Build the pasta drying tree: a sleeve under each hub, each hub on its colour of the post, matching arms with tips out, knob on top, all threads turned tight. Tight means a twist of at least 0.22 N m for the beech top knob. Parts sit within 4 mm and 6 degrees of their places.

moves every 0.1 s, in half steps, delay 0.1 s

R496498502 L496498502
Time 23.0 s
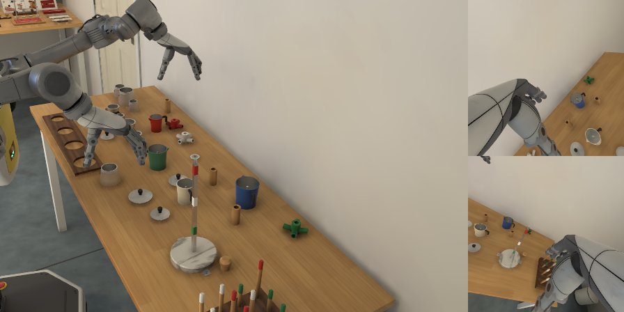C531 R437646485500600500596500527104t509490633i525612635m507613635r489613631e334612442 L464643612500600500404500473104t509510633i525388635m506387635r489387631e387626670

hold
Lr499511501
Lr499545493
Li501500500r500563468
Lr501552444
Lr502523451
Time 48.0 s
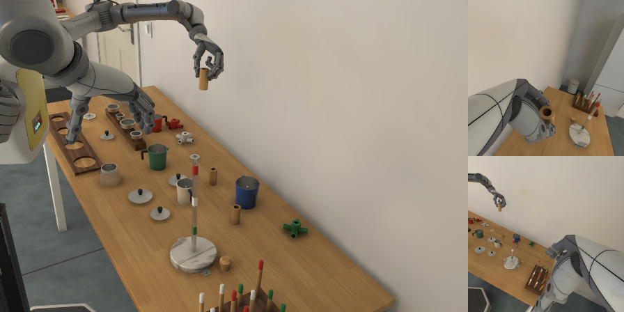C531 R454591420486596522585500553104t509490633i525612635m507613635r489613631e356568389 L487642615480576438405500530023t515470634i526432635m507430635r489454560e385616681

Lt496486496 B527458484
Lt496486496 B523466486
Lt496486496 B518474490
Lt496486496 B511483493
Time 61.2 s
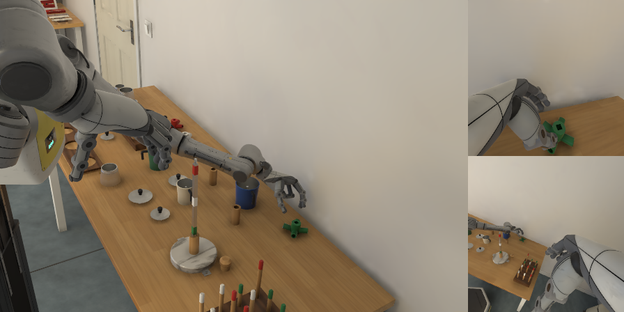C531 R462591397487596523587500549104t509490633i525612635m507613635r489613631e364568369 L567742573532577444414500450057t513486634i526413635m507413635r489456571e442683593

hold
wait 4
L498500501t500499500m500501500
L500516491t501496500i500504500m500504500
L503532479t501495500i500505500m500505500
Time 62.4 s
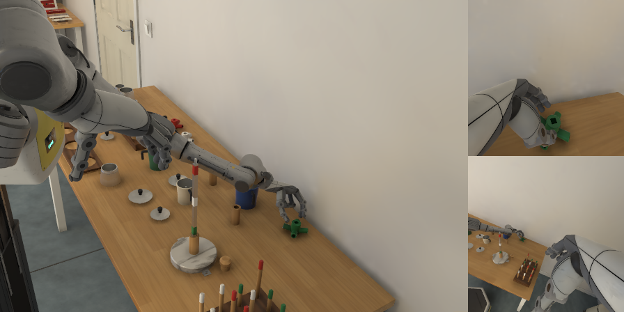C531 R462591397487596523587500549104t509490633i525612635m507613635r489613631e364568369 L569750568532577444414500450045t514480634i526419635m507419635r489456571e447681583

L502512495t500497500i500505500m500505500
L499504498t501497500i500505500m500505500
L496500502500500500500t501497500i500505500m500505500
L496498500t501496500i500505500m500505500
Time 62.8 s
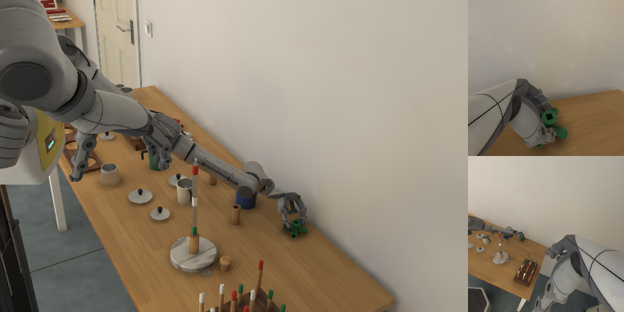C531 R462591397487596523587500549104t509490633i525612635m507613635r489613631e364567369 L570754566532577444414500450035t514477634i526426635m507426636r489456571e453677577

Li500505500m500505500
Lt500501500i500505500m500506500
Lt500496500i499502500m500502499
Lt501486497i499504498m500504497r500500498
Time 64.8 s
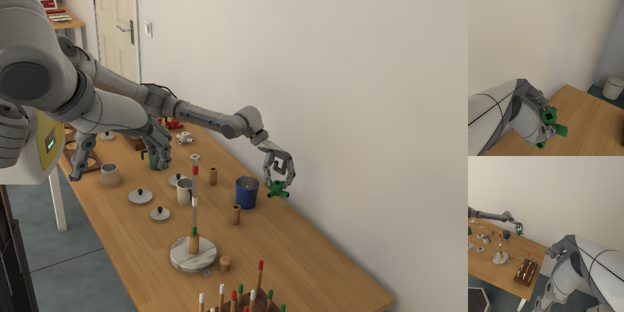C531 R462591397487596523587500549104t509490633i525612635m507613635r489613631e364568369 L547706556499585447400499501026t515473634i525431635m506431635r489454560e440668620

L422424470500536504500t500479494
L422422470500534504500t500479494
L422422470497534504500t500479494
L422422470497534504500t500479494
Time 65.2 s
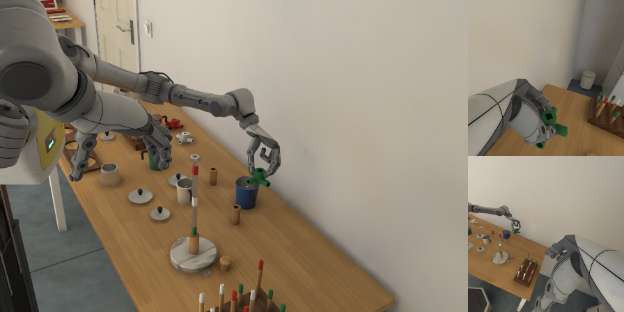C531 R462591397487596523587500549104t509490633i525612635m507613635r489613631e364568369 L531691550485586450403497524026t515473634i525431635m506431635r489454560e438660628

L422420470497536504500t500479494i499510497
L425420471496536504500t500479494
L425420471494538505500t500479494
L425422471494538505500t500479494
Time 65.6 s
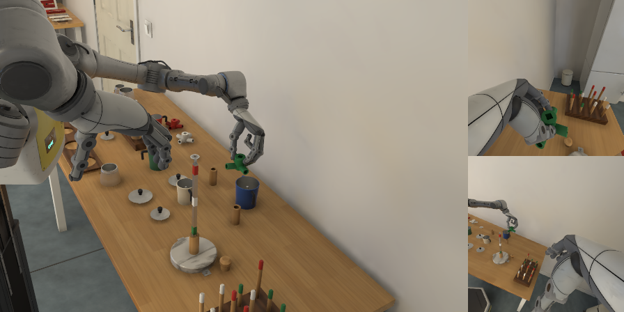C531 R462591397487596523587500549104t509490633i525612635m507613635r489613631e364568369 L515675543473585454411496546026t515473634i526431635m506431635r489454560e439652633

L425426471492542506500t500479494
L428432471489544505500t500479494
L438446475487544506500t500479494
L453464479487540509500t499479494
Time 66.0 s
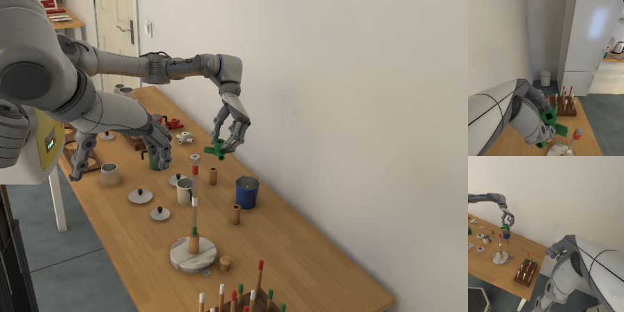C531 R462591397487596523587500549104t509490633i525612635m507613635r489613631e364568368 L499661538459582460427497569026t515473634i526431635m506431635r489454560e441646634

L470482486488532508500t499479494
L482494491491522504500t499479494
L491500496493514504500t499479494
Lt499479494
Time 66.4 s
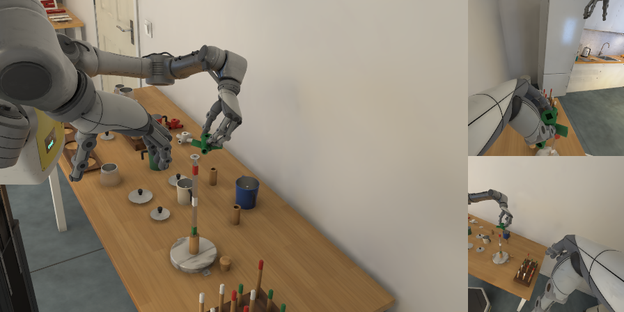C531 R462591397487596523587500549104t509490633i525612635m507613635r489613631e364568368 L492656534448578466445500583026t515473634i526431635m506431635r489454560e445646631

Lt499479494
Lt499479494
L496498502t499479494
Lt499479494
Lt499479494
Lt499479494
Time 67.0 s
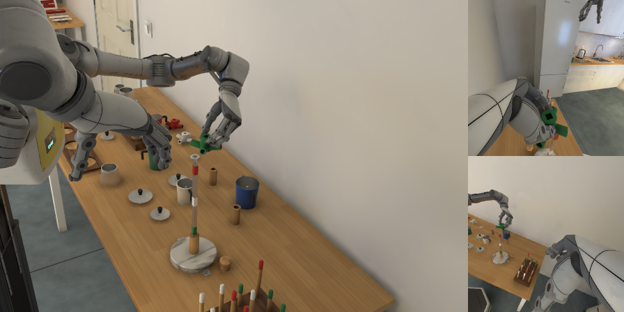C531 R462591397487596523587500549104t509490633i525612635m507613635r489613631e364568369 L492656534446577466447501585026t515473634i526431635m506431635r489454560e445647630

Lt499479494
L489502496502502499500t499479494
L473508487503508496500t499479494
L462516479502510495500t499479494
L462526479502510495500t499479494
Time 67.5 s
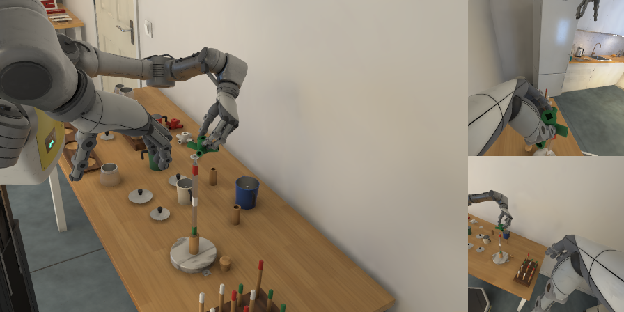C531 R462591397487596523587500549104t509490633i525612635m507613635r489613631e364568369 L489658532446578468450500587026t515473634i526431635m506431635r489454560e446647630

L473532487500508496500t499479494
L487534496t499479494
L496534500t498479494
L498528501t498479494
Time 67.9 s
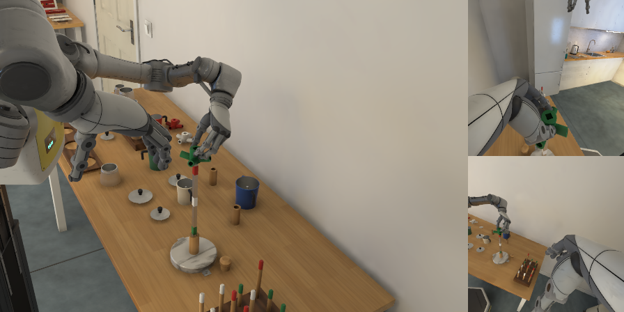C531 R462591397487596523587500549104t509490633i525612635m507613635r489613631e364568369 L484665529446579471454501589026t515473634i526431635m506431635r489454560e444651629

L498518501t498479494
L497508504502500499500t498479494
Lt498479494
Lt498479494
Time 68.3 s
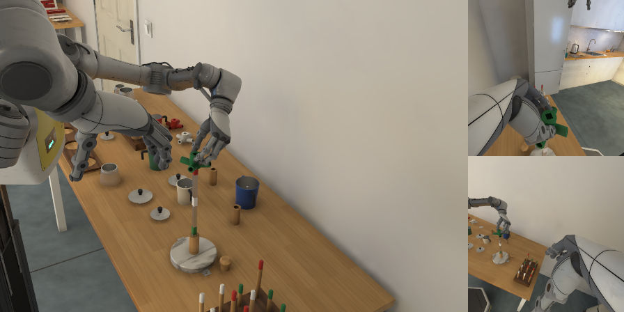C531 R462591397487596523587500549104t509490633i525612635m507613635r489613631e364568369 L484668529446579471454501589026t515473634i526431635m506431636r489454560e443653628

Lt498479494
Lt498479494
Lt498479494
Lt498479494
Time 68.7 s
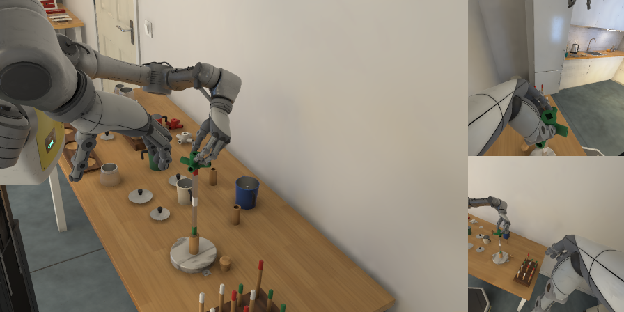C531 R462591397487596523587500549104t509490633i525612635m507613635r489613631e364568369 L485668529446579472454501589026t515473634i526431635m506431636r489454560e443653629

Lt498479494
Lt498479494
Lt498479494
Lt498479494
L497502504t498479494
L497524504t498479494
L496550504t498479494
L496572504t498479494
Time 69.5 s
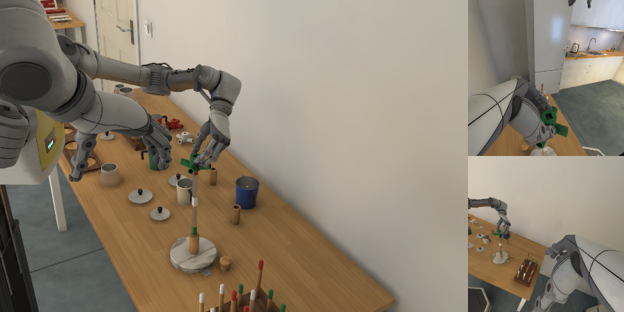C531 R462591397487596523587500549104t509490633i525612635m507613635r489613631e364568369 L484671529446579471454501589026t515473634i526431635m507431636r489454560e443654628

L497586504t497479494
L497594504t497479494
L496596504t497479494e479538490
L496594504t497479494e481534489
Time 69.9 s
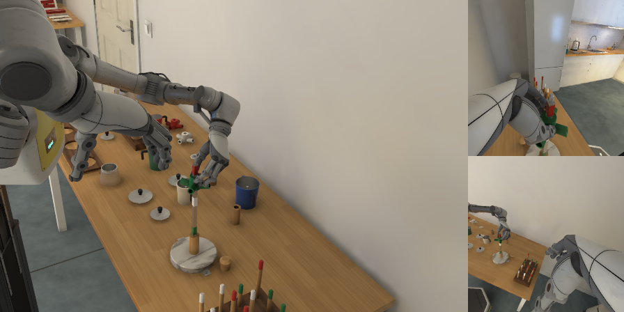C531 R462591397487596523587500549104t509490633i525612635m507613635r489613631e364568369 L484689529446579471454501589026t515473634i526431635m507431636r489454560e439662627

L497594504t497480494
L497594504t497480494
L497594504t497480494
L496594504t497480494
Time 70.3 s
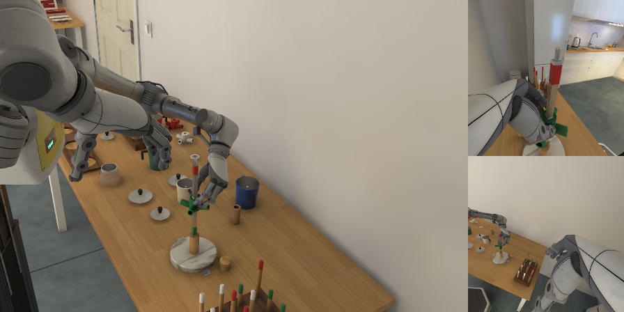C531 R462591397487596523587500549104t509490633i525612635m507613635r489613631e364568369 L484708529446579471454501589026t515472634i526431635m507430636r489454560e435669624

L497592504t497480494
L497582504t497480494
L497568504t497480494
L497546504t497480494
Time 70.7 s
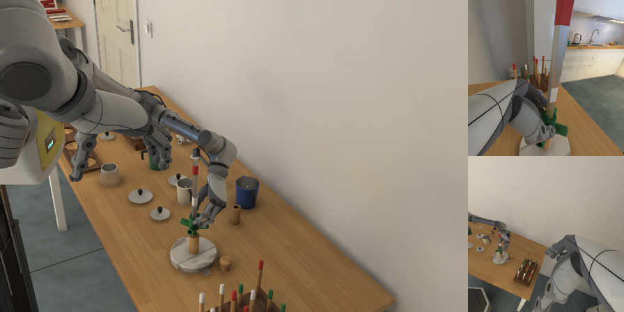C531 R462591397487596523587500549104t509490633i525612635m507613635r489613631e364568369 L484726529446579471454501589026t515472634i526430635m507430636r489454560e432677619

L497528504t497480494
L497512504t497480494
L497504504t496480494
Lt496480494
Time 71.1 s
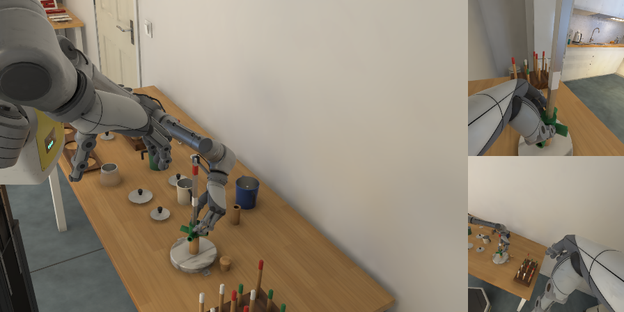C531 R462591397487596523587500549104t509490633i525612635m507613635r489613631e364568369 L484732529446579471454501589026t515472634i526430635m507430636r489454560e431679617

Lt496480494
Lt497485496i499508498m500508497
Lt499495499i500503499m500503499
Lt500501500i500499500m500499500
hold
Lt500501500i499500500
Lt500501500i499500500m500499500
Lt500503500i500498500m500498500
Lt499506500i500492500m500492500r500501503
Lt499509500i500487499m500487499r500501506
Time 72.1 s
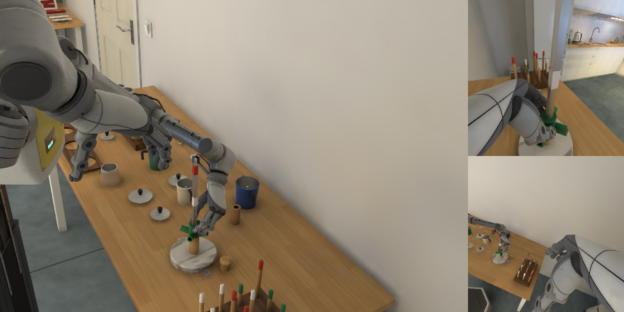C531 R462591397487596523587500549104t509490633i525612635m507613635r489613631e364568368 L484732530446579472454501589031t514475634i526427636m507427636r489454560e431679617

Lt498510500i500488499m500487499r500501506
Li500492500r500501506
Lm500497500r500501505
Lt500501500i500499500r500501504
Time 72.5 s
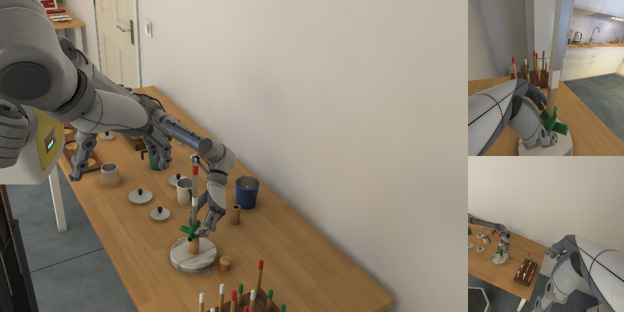C531 R462591397487596523587500549104t509490633i525612635m507613635r489613631e364568369 L484732530446579472454501589056t513485634i526414635m507413635r489455567e431679617

hold
L500496504t500499500r500501501
L515486512
L535474521
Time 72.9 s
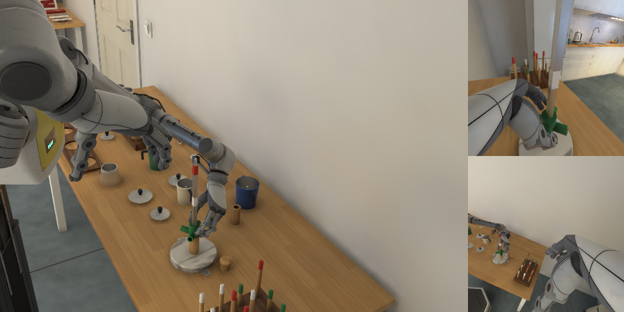C531 R462591397487596523587500549104t509490633i525612635m507613635r489613631e364568368 L485731530446579472454501589057t513486634i526413635m507412635r489456571e431679617

L550462529500496500500
L554458531504490498500
L540466527509476496500
L520478521513464496500
